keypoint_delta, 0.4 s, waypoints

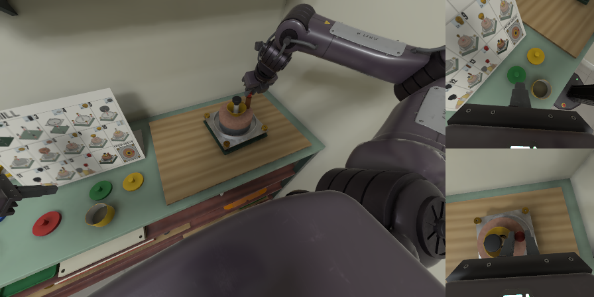R 114 370 548, -17 87 46, 94 0 35, 21. L -498 420 150, 27 87 42, 84 0 -54, 0. Base. Head -27 54. Camera 1437, 0 82 58, 100 0 0

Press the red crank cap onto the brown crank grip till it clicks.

R501499499486499494512499504 L500500499 B500500500
